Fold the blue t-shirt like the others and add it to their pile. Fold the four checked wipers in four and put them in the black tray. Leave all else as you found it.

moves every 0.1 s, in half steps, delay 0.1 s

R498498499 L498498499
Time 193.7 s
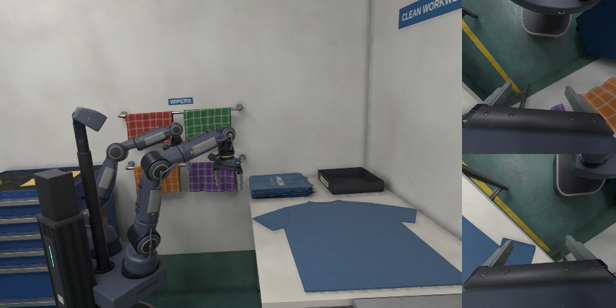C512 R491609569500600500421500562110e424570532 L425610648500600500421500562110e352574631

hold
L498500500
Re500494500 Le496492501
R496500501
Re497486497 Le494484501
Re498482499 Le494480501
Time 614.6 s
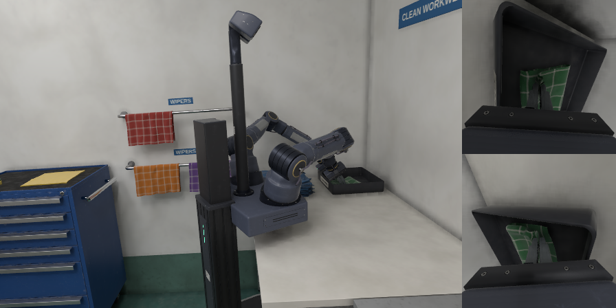C512 R649648663554583517416554503003e613566581 L647647694554584502584446507004e550555690

R510492498 L510492498
R510492498500500500523 L510490498500500500522
R510492498 L508490498
R507492496 L508492498
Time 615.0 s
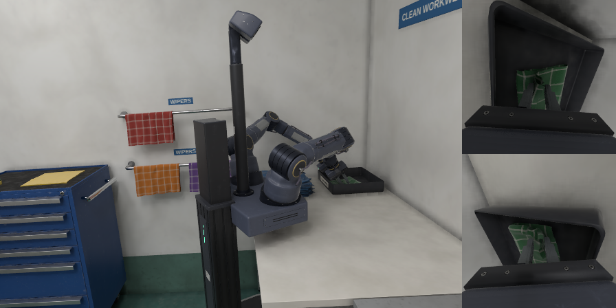C512 R651646663554583517416554503029e614566581 L649646694554584502584446507030e551555690

R505494497
R500492498 L501492498
R491470496 L493468498
R484446494 L485444498
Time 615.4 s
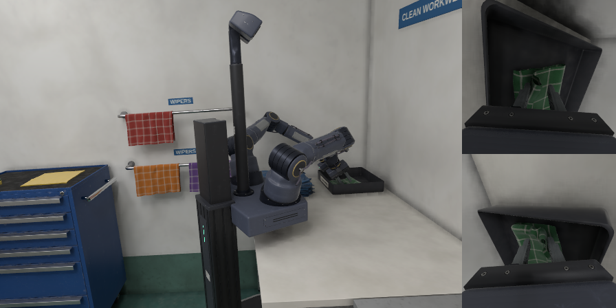C512 R652645662554583517416554503036e614566581 L650645694554584502584446507036e551555690

R481434490e504462484 L478434495
R479434491e504464483 L476434496
R478438487500498502500e505464480 L474438496500498502500
R476440486499494504500 L472438495501498504500
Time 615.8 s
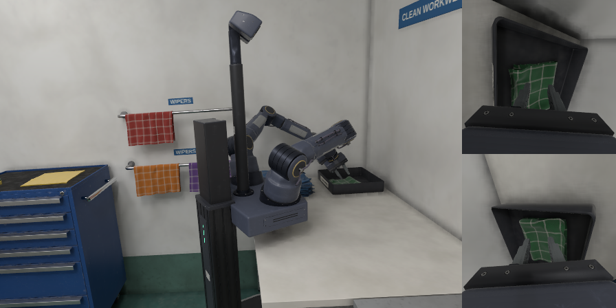C512 R648631661554583517416554503036e615555576 L646631694554584503584446507036e544543689

R473440482499494504500 L467438492499496504500
R470440479499494504503 L463440493499496504503
R469440475500494506500 L459444494500496506500
R471446474500496506500 L461448492
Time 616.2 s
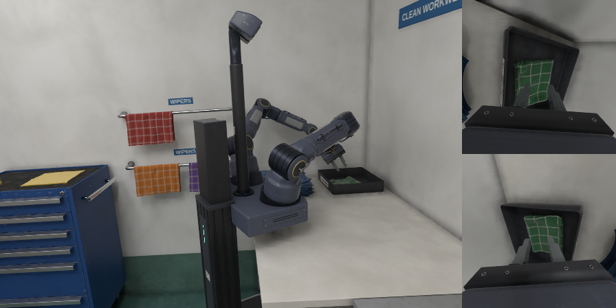C512 R642619658550584519414551498036e615545570 L639618693552586504585448510036e537532687

R481466482499498502500e502484483 L475466492500498502500
L489488497
hold
hold
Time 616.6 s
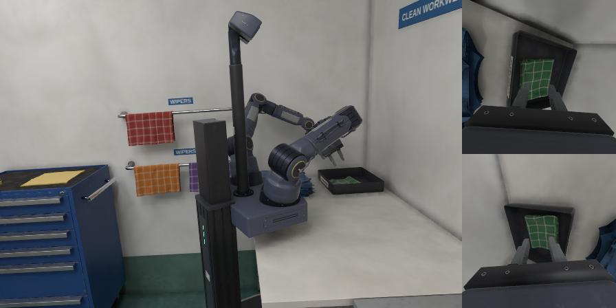C512 R639613655548585520413550497039e616543568 L634613692550586505586450511039e534528686

hold
hold
hold
R494480470509514504500 L490478484500498500500
R490460445516526506503 L480458470500496500503
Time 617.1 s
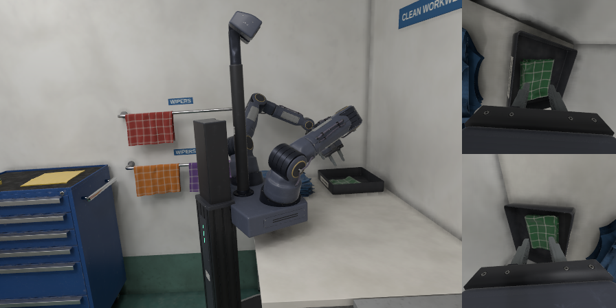C512 R639613655548585519413550497039e616543568 L634613692550586505586450511039e534528686

R487450433518530506500 L474448463502496500500
R488452437518532508500 L475450465502496500504
R489454443518532508500e503468446 L477454469500496500500
R490454447518532508500 L477454469500496500500
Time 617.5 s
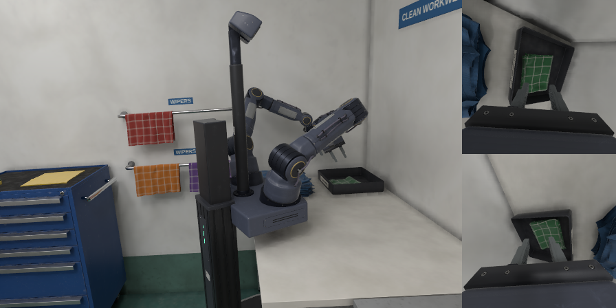C512 R637603641548585520413543525042e617532552 L629603685550586507585449513043e528517680

R491454449518532508500 L477454469500496498500
R489452451518532508503 L477452469500496498500
R489454455518532508500 L480454472500496500500
R492456461518532506500 L481454474500496500503
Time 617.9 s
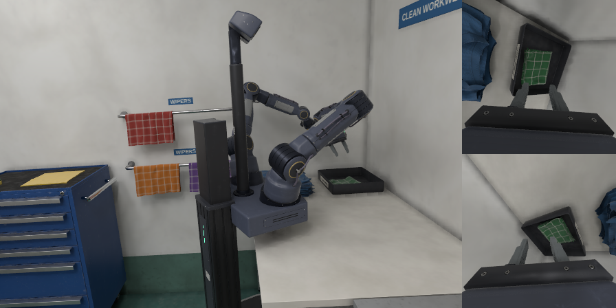C512 R635593631549585521420533550045e614524542 L625593679551586509584448516043e522510675

R493456465518532506500e488478462 L481454474502496500500
R492454467518530508500 L481454474502496500500
R492456469518530508500 L483454475500496500500
R491456471518532508500 L484454477500496498500
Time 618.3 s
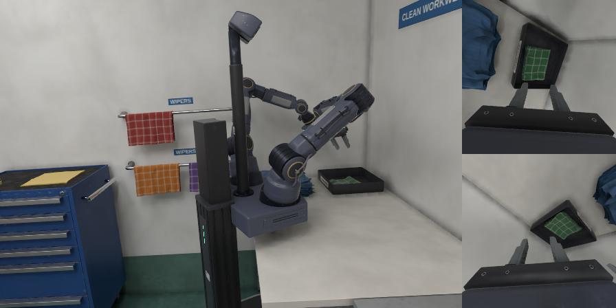C512 R634585625549584521431523569045e612521535 L621585674551585511584448518046e518506671

R491458473518532508500 L482458480500496500500
R494454475520532507500 L484456479500496500500
R494454477520530507500 L484454479502496500500
R492458477518530508500e483484475 L484456479501496498500
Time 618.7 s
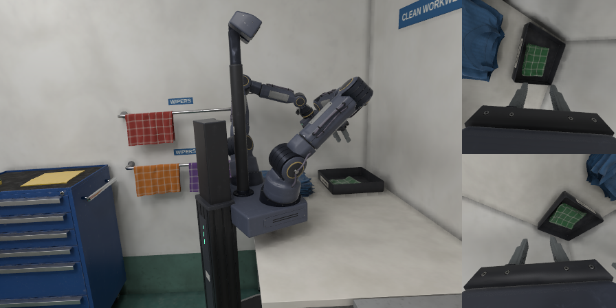C512 R632575619550584522449508586045e607515529 L618575670551585512583448521046e513502666

R494456475518532508500e483484475 L484456479500496498500
R494456477518532508500 L484456479500496500500
R492456477518530508500 L484456479500496500500
R492456477518530508500 L485456481500496500500
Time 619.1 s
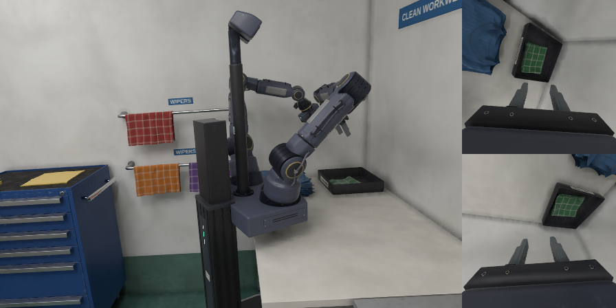C512 R631565614550584522473491596045e601509522 L615565665551585514581447523046e507498660

R492456477518530508500 L485456481501496498500
R492456477520532507500 L485454481501496498500
R492456477520532505500 L484456479500496500500
R493456479518530506500e477488481 L485456481500496500500
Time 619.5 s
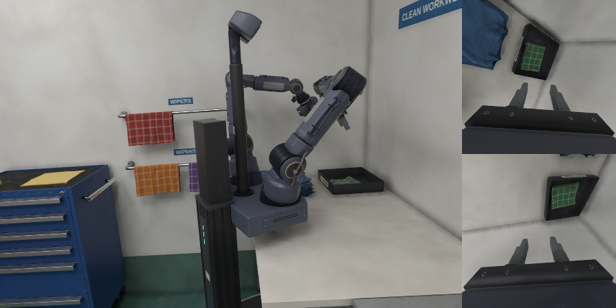C512 R629556609550583523497476597045e595505517 L612555662552584516580446526046e503496656

R493456479518530508500 L485456481500496498500
R495456479519530510500 L485456481501496498500
R493456479518530508500 L485456481502496500500
R493456479518532508500 L485454481500496500500
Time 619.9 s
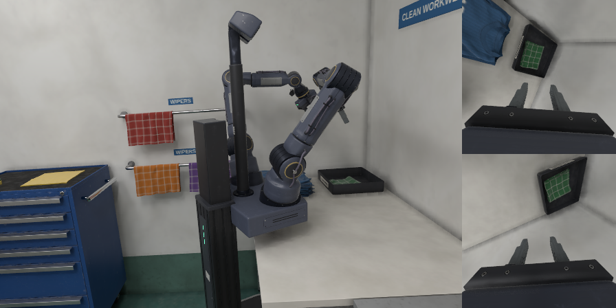C512 R628546605550583523520463591045e589502513 L609546658552583518579445528046e500495653

R493456479520532507500 L485456481500496500500
R493456479520530507500 L485456481500496498500
R493454481520530507500 L485456481501496498500
R493456481518530508500 L485454481502496500500
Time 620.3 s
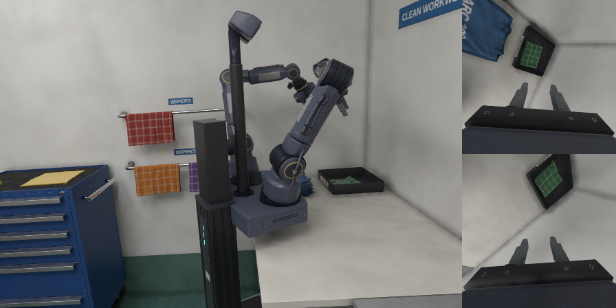C512 R627537600551583524542452577045e582499510 L606537654552583520577444530046e498495651

R493456481518530508500e483494492 L485456483500496500500
R493456481520530507500 L485456483500496498500
R493456481521532509500 L485456483501496498500
R493456481519532510500 L485456481501496498500
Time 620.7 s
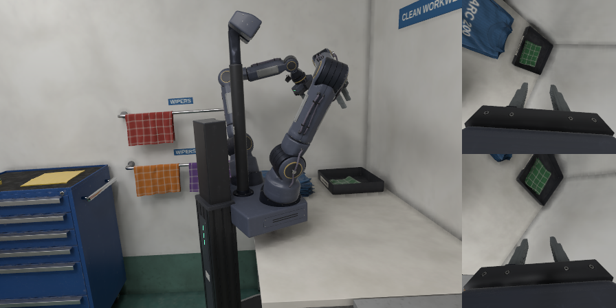C512 R626529597551582524558446561045e579498509 L604529651552583521576444532046e497494650

R493456481518530508500 L487456481500494500500
R494458483518528506500 L487458483500496500500
R495474489511518503500 L491474490
hold
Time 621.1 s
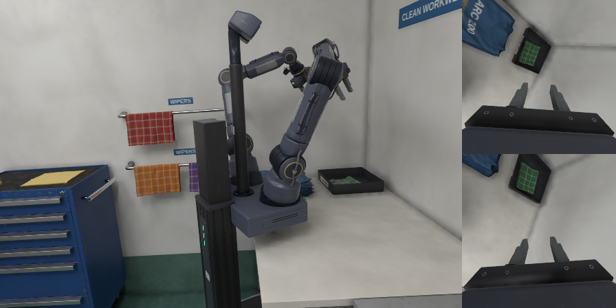C512 R625519593552582524574443535045e575497508 L601519647552582524575443534046e498494650

hold
R498500499500500500500
hold
hold
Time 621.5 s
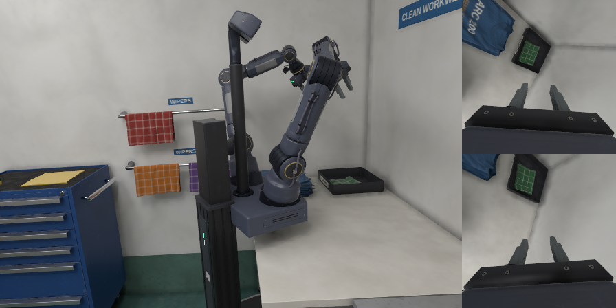C512 R625519593552582524575443534045e575497508 L601518647552582524575443534046e498494651

R496498499 L496498499
hold
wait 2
B499501502
B497506508
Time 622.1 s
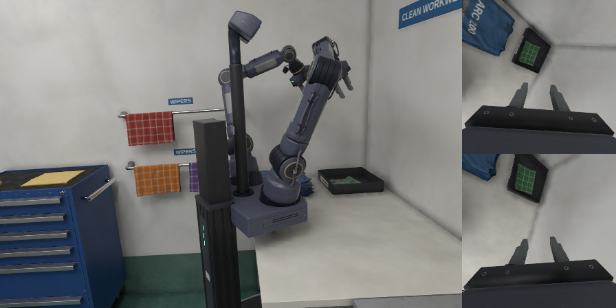C512 R625519593552582524575443534045e574497508 L601518647552582524575443534046e498494650

B493513516
B489519524
B484525532
B481531539
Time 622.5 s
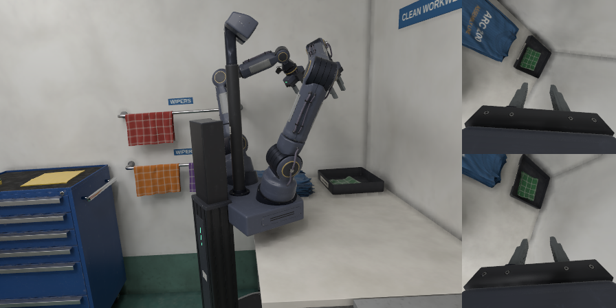C512 R618519603550582527573443538045e572496514 L590518655550582527573443538046e490494653

R496498499 B477537547
B474542554
B470547561
B467550565
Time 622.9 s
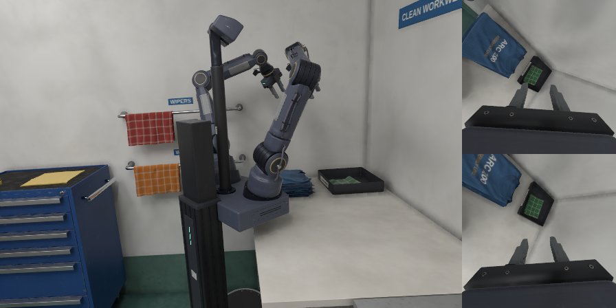C512 R595519628546582534566443549045e564496532 L561518676546582534567443548046e463494659

B465553570
B463557574
B461559577
B460559577
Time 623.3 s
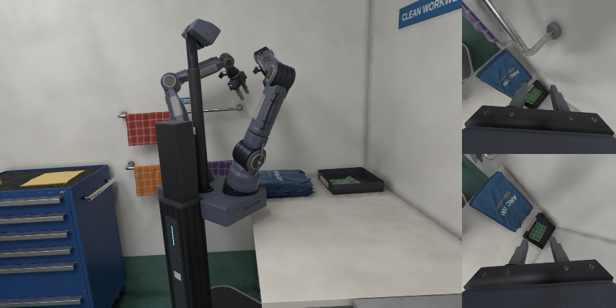C512 R551519662537582544553443563045e541496563 L506518700537582543553443563046e412494659

B459561581
B460561580
B461559577
B462558575
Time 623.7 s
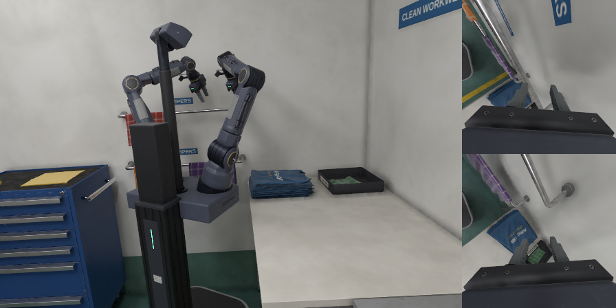C512 R500519684525582551536443574045e515496585 L447518710525582551537443574046e366494648

B463556574
B465553569
B467550565
B470547560
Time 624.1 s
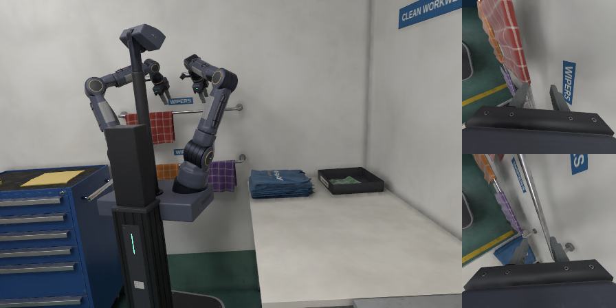C512 R452519692514582555520443580045e487496599 L395518707514582555520443580046e328494629

B474542555
B476538549
B480532541
B484526534
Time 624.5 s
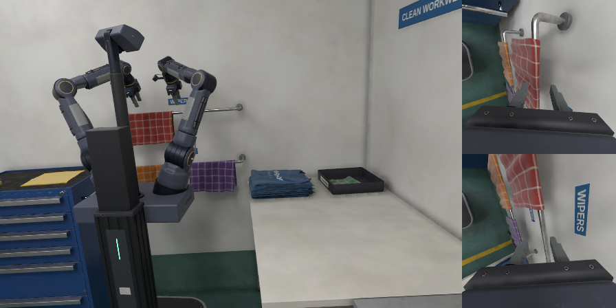C512 R418519692506582557508443582045e466497606 L359518698506582557508443582046e305494612

B488519525
B492513517
B496507509
hold
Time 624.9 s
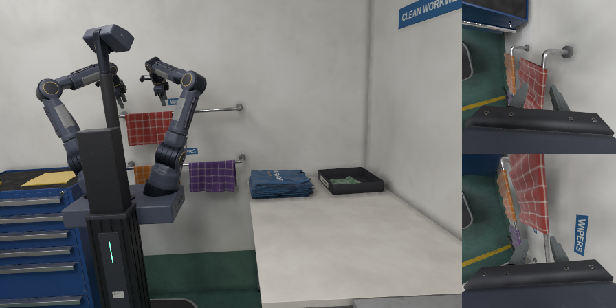C512 R405519691502582557503443582045e458496607 L346518693503582557504443582046e297494604

hold
hold
hold
hold
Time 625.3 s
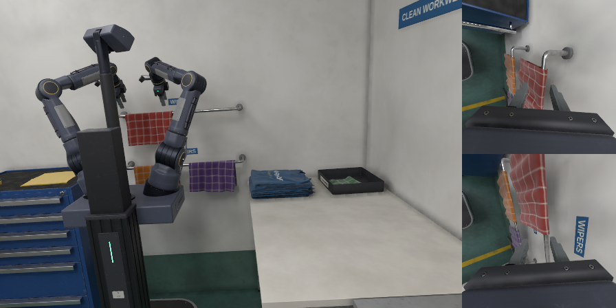C512 R406519691502582557503443582045e458496607 L347518694502582557504443582046e297494604

R501502512494500500500 L501504512494500500500
R502508531488500501500 L503510526488498501500
R502516541486498502500 L503516534486498502500
R503518536485498500500 L504516530486498502500
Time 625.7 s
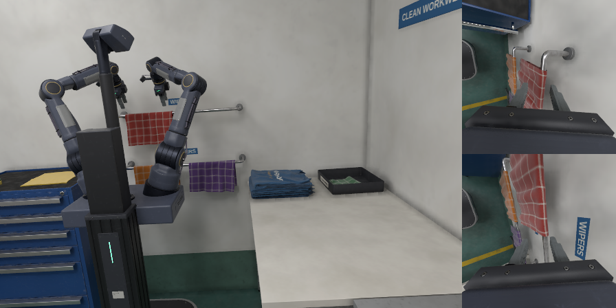C512 R406521697501586551503449586045e458499617 L347520699502586551503449586046e297496613

R501516529485498500500 L502516524485498500500
R500518525485498500500 L502518522485500500500
R502520524485500500500 L500522523488500501500
R502522522488500501500 L501524520488498501500
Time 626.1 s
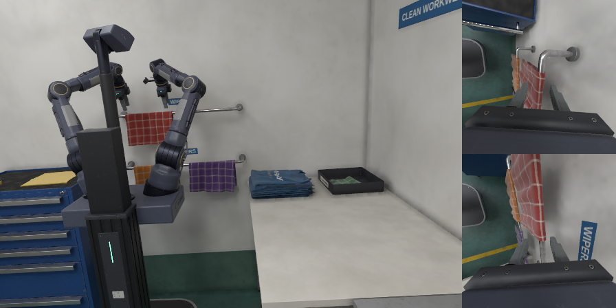C512 R406525703501591541502459591045e456502627 L347525705501591541503459591046e299498624

R501522518488500501500 L500524516485498500500
R500524516485498500500 L502524514485500500500
R500528515485498500500 L502528514486500502500
R501532512485500500500 L499530513486500502500
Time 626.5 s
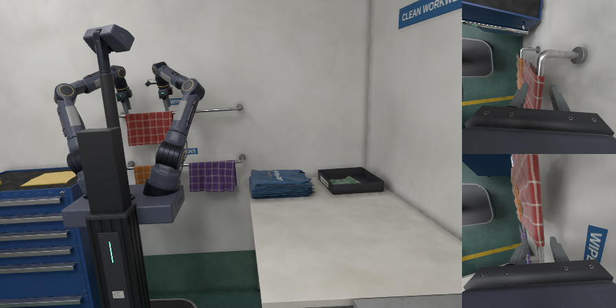C512 R406531707501595531501469595045e453505635 L348531708501595531502469595046e301501632

R500534508486500502500e496520532 L501534510486500502500
R500534506488500501500e499520529 L500534506487500499500
R500520502 L500522502
L500506498498500500500
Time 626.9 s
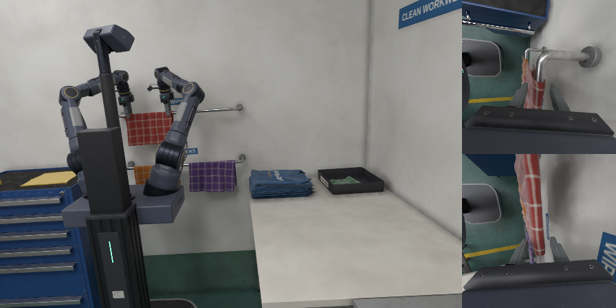C512 R406537710500597523502477597045e453509640 L348537711501597523502477597046e302503637

R501498496500500500500
hold
R500500500500500500491 L500498500500500500490
hold
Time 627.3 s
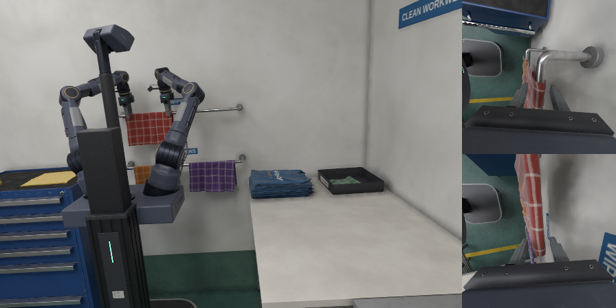C512 R406537709500597523502477597045e453509640 L348537711500597523502477597046e302503637

hold
hold
R501498496500500500492 L499500496500498500493
hold
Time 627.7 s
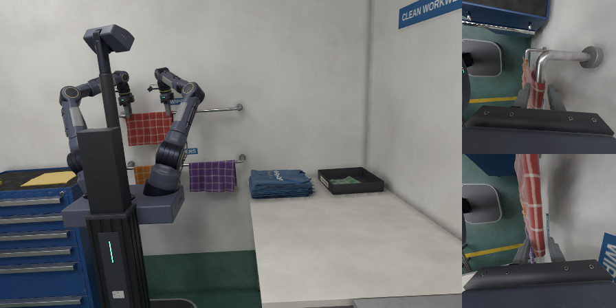C512 R406537709500597523502477597029e453509640 L348537711500597523502477597029e302503637

R500498498500500500492 L500498498500500500492
hold
R500500498500500500490 L501500498500500500490
R500500498500500500490 L500500498500500500490
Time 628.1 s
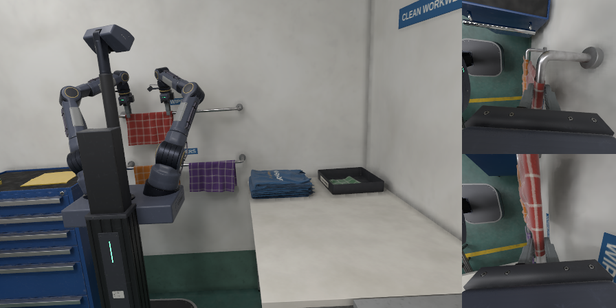C512 R406537709500597523502477597020e453509640 L348537710500597522501478597021e302503638

R500500498500500500490 L500500498500502500490
L500500498500502500490
L500500498500500500490
hold
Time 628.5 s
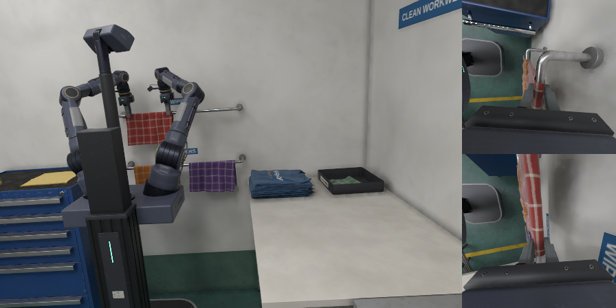C512 R406537709500597523502477597020e453509640 L347537710500597522501478597021e302503637

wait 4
R499498496 L500498498
R499496496 L500496498
R499494496 L501494498
R499492496 L501492496502502500500
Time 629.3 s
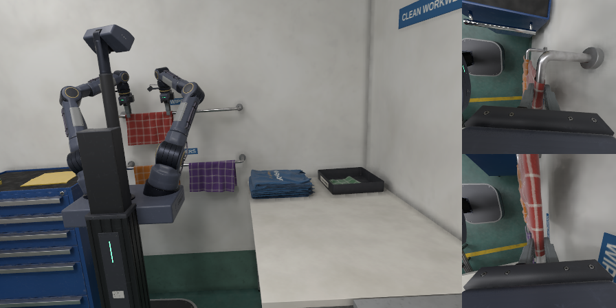C512 R406537709500597522502478597020e453509640 L348537710500598522501478598021e303503638

R499490496 L501490496
R500488494 L499488496
R500488494 L499488496
R500486494 L501488496
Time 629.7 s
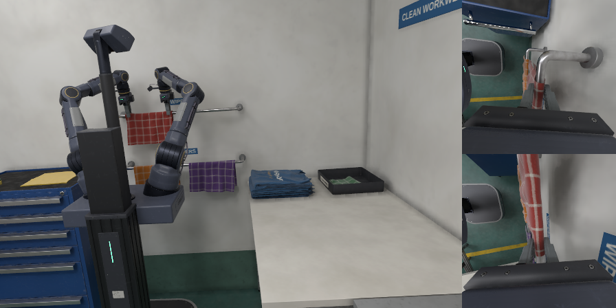C512 R406537709500597522502478597020e452508640 L348536710501598522502478598020e302503637

R500484494 L501486496
R500484494 L501486496
R500484494 L499486496
R500484494 L499486496
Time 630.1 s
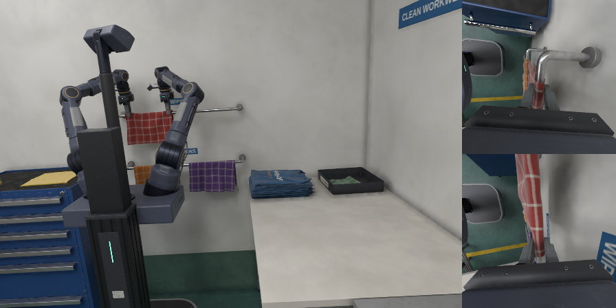C512 R406536709500597522502478597020e452508640 L348535710501598522502478598020e303503637

R500484494 L499488496
R499494496498502499492 L500502498500500500494
R500502500498502499494 L500500500500500500494
R500498498500500500494 L501496498500500500494
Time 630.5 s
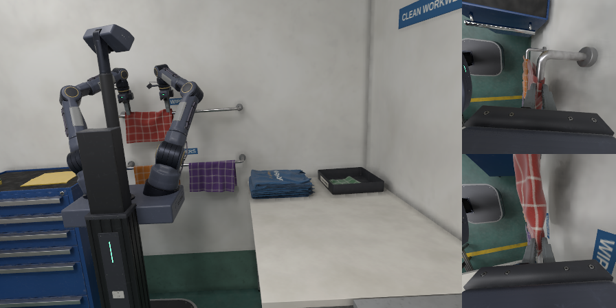C512 R406533709501597522502478597011e451508640 L347533710501597523502477597012e303503637

R501496496500500500494 L501494496
R501494496500500500500 L499494496
L499494496500500500495
R500498502 L500494498500500500495
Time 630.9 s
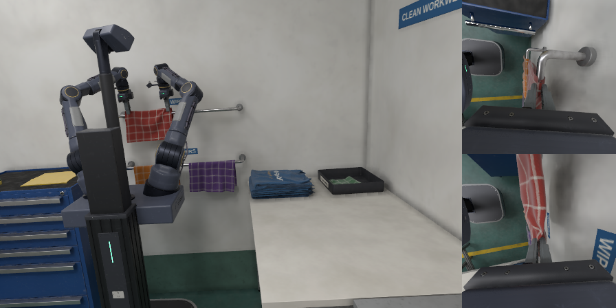C512 R406532708500598522502478598003e451508640 L347532709501597523502477597010e303503637

R500498500 L501494498500500500495
R500496498 L499494496
L499496496
R501498498
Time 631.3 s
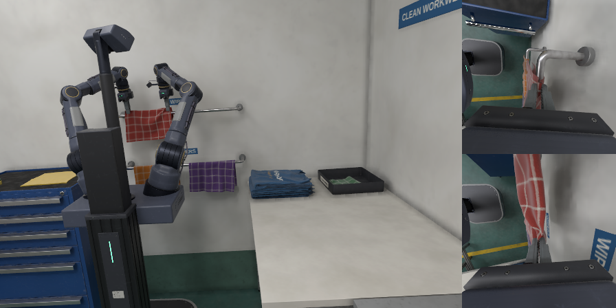C512 R406531708501597522502478597003e450508640 L347532709501597523502477597009e303503637

hold
hold
hold
hold
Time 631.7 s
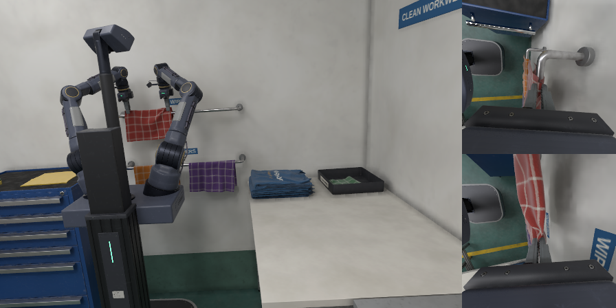C512 R406531708501597522502478597003e450508640 L347532709501597523502477597009e303503637

hold
hold
hold
hold
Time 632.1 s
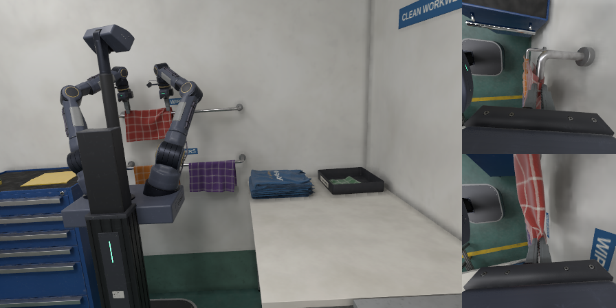C512 R406531708501597522502478597003e450508640 L347532709501597523502477597009e303503637

hold
hold
hold
hold
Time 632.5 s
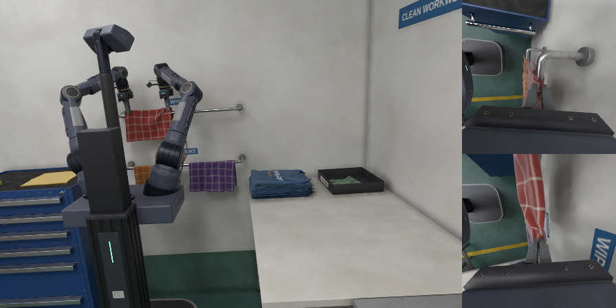C512 R406531708501597522502478597003e450508640 L347532709501597523502477597009e303503637

hold
hold
hold
hold
hold
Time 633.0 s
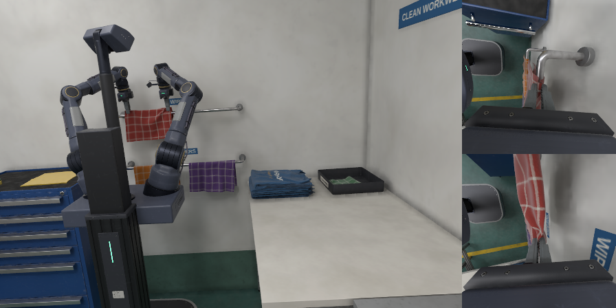C512 R406531708501597522502478597003e450508640 L347532709501597523502477597009e303503637

hold
hold
hold
hold
